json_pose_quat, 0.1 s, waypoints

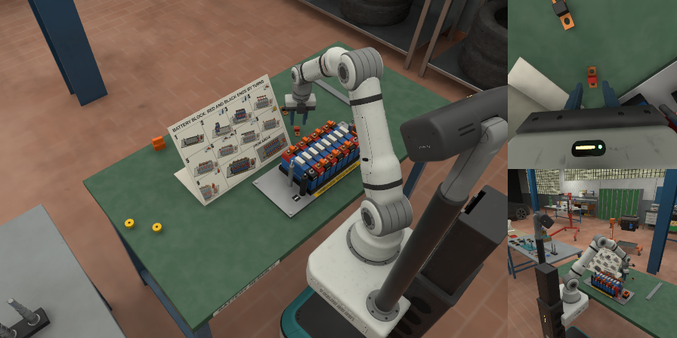R 575 -219 56, 0 1 -100, -65 -76 -1, 36. Base. Camera -139 691 1117, 47 -44 -76, -69 -72 -1
{"arm": {"position": [0.575, -0.219, 0.056], "rotation": [0.003, -0.937, 0.348, 0.000], "gripper": 0.036}, "base": [0.000, 0.000, 0.000]}

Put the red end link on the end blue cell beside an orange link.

{"arm": {"position": [0.575, -0.219, 0.016]}}
